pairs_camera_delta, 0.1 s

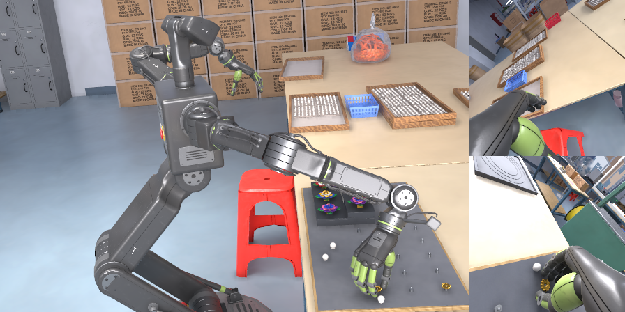R 341 313 1329, 9 94 34, -78 28 -56, 24, tips 15 27 125, 21 66 125, 4 67 125, -12 68 121, -28 69 109. L 50 -264 2283, 9 93 35, -97 16 -17, 96, tips 15 12 123, 21 -106 124, 4 -106 125, -13 -107 122, -28 -104 102. Base. Camera 815, -9 -93 -35

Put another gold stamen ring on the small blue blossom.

R: position x=+0 y=-1 z=-1 rotation rx=+0.0 ry=-0.1 rz=+0.2 grip=-1 thumb thumb_x=+0 thumb_y=+2 thumb_z=+0 index index_x=+0 index_y=-1 index_z=+0 middle middle_x=+0 middle_y=-2 middle_z=+0 ring ring_x=+0 ring_y=-2 ring_z=+0 little little_x=+0 little_y=-2 little_z=+0 | L: position x=+0 y=+0 z=+0 rotation rx=+0.0 ry=+0.0 rz=+0.1 | base forward=+0 left=+0 turn_left=+0.0
